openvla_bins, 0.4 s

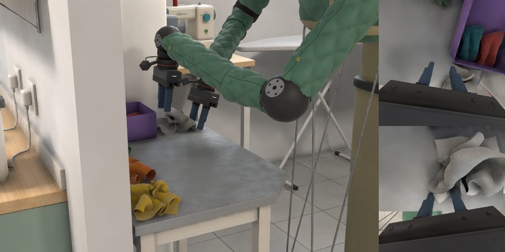R 23 -6 1860, -26 96 8, -58 -23 78, 40. L -79 -63 1724, -8 97 25, -44 -26 86, 39. Base. Camera 560, -2 -96 -30

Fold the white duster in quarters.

128 128 128 128 128 128 69 128 128 128 128 128 128 90 128 128 128
